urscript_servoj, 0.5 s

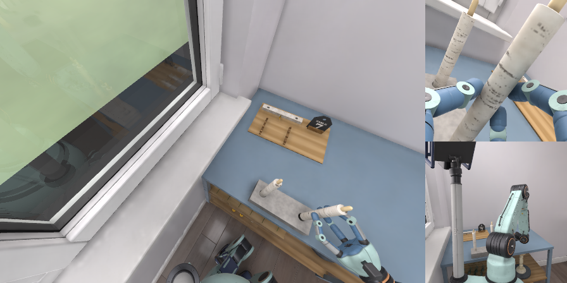R joints 23 35 134 75 93 -90, 304 111 155, 13 99 -2, 99 -13 -1, 25, tips 0 -23 147, 15 12 145, -16 12 145. Torso joints 184. Base. Head 54 60. Camera 17 264 656, 29 40 -87, 81 -59 0
servoj([0.4016, 0.6178, 2.3320, 1.3095, 1.6216, -1.5636])
rq_move(210)
set_thumb([0.000, -0.023, 0.147])
set_index([0.015, 0.012, 0.145])
set_middle([-0.016, 0.012, 0.145])
set_torso([0.184])
set_base([0.000, 0.000, 0.0000])
set_head([0.9431, 1.0503])

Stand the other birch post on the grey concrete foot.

servoj([0.3991, 0.6767, 2.2975, 1.3119, 1.6132, -1.5862])
rq_move(236)
set_thumb([0.000, -0.015, 0.144])
set_index([0.013, 0.007, 0.143])
set_middle([-0.013, 0.007, 0.144])
set_base([0.000, 0.000, 0.0001])
